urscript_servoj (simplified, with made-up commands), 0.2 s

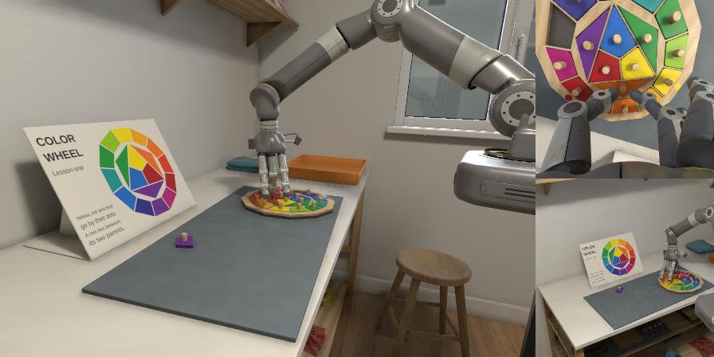R joints 12 50 23 82 -40 68 -130, 673 31 72, -9 -2 -100, -62 78 5, 18, tips 0 -23 176, 30 107 170, 0 19 179, -30 107 170. Torso joints 711. Camera 121 934 341, 52 -82 -23, -84 -54 4
servoj([0.2040, 0.8703, 0.3992, 1.4353, -0.6953, 1.1831, -2.2759])
rq_move(224)
set_thumb([0.000, -0.023, 0.176])
set_index([0.030, 0.107, 0.170])
set_middle([0.000, 0.019, 0.179])
set_ring([-0.030, 0.107, 0.170])
set_torso([0.711])

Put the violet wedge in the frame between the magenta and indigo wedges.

servoj([0.1739, 0.8484, 0.3938, 1.4258, -0.6758, 1.2135, -2.2006])
rq_move(201)
set_thumb([0.000, -0.029, 0.176])
set_index([0.030, 0.121, 0.160])
set_middle([0.000, 0.027, 0.178])
set_ring([-0.030, 0.121, 0.160])
